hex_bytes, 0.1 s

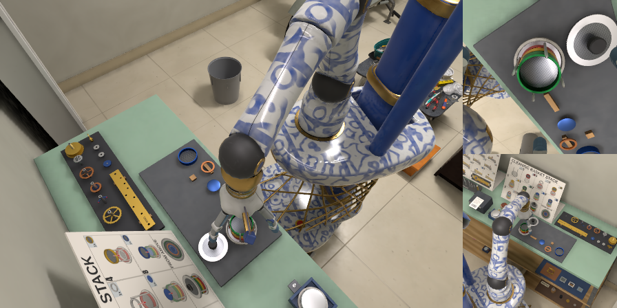R 5 635 258, 0 100 0, -93 0 37, 142, tips 0 -82 147, 71 41 147, -71 41 147. Camera 737, -2 83 56, 100 3 0

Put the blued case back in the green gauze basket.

7EC8207FB8008007E400080082E8017F47F680180C7F6801
